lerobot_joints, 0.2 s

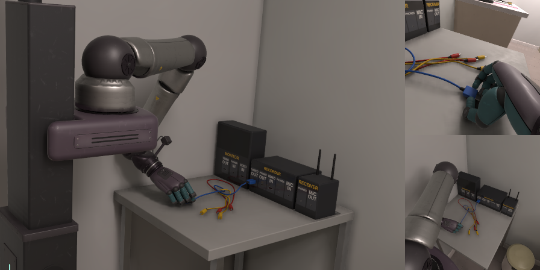R joints -24 88 30 91 86 -85 31, 427 165 1, 48 -15 -87, 4 -98 19, 8, tips 18 30 106, 18 64 108, 6 43 74, -10 40 66, -21 39 60. Torso joints 830. Base. Camera -484 -1042 556, 60 77 -22, 79 -60 7
{"j1.pos": -24.1, "j2.pos": 88.2, "j3.pos": 30.0, "j4.pos": 91.4, "j5.pos": 86.2, "j6.pos": -84.5, "j7.pos": 31.3, "grip.pos": 9, "thumb_x.pos": 17.9, "thumb_y.pos": 30.1, "thumb_z.pos": 106.5, "index_x.pos": 17.5, "index_y.pos": 63.9, "index_z.pos": 108.4, "middle_x.pos": 6.4, "middle_y.pos": 43.1, "middle_z.pos": 74.3, "ring_x.pos": -10.1, "ring_y.pos": 40.3, "ring_z.pos": 66.5, "little_x.pos": -21.1, "little_y.pos": 39.1, "little_z.pos": 59.8, "t1.pos": 829.7, "forward.pos": 0.0, "left.pos": 0.0, "turn_left.pos": 0.0}

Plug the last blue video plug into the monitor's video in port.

{"j1.pos": -20.5, "j2.pos": 86.1, "j3.pos": 30.3, "j4.pos": 96.2, "j5.pos": 82.3, "j6.pos": -78.8, "j7.pos": 35.2, "grip.pos": 8, "thumb_x.pos": 17.8, "thumb_y.pos": 30.3, "thumb_z.pos": 106.5, "index_x.pos": 17.2, "index_y.pos": 63.6, "index_z.pos": 108.3, "middle_x.pos": 6.4, "middle_y.pos": 43.1, "middle_z.pos": 74.4, "ring_x.pos": -10.2, "ring_y.pos": 40.3, "ring_z.pos": 66.5, "little_x.pos": -21.6, "little_y.pos": 39.1, "little_z.pos": 59.9, "t1.pos": 829.7, "forward.pos": 0.0, "left.pos": 0.0, "turn_left.pos": 0.0}
